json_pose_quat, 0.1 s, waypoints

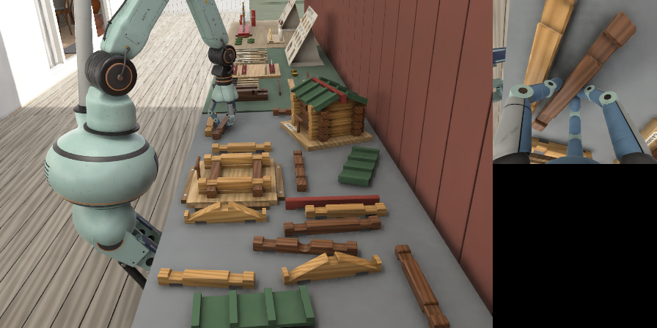R 361 101 22, 0 0 -100, 88 -48 0, 19, tips 0 -30 146, 4 8 146, -12 7 143. Base. Camera -182 -1366 604, 35 83 -43, 91 -40 -5
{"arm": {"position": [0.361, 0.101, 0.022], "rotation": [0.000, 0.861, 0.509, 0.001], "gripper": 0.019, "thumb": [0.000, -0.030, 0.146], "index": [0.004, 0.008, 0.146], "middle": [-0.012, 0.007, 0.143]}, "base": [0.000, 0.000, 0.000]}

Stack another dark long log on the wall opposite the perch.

{"arm": {"position": [0.361, 0.101, 0.037], "rotation": [0.000, 0.862, 0.508, -0.001], "gripper": 0.004, "thumb": [0.000, -0.021, 0.144], "index": [-0.001, -0.001, 0.141], "middle": [-0.010, 0.006, 0.143]}}
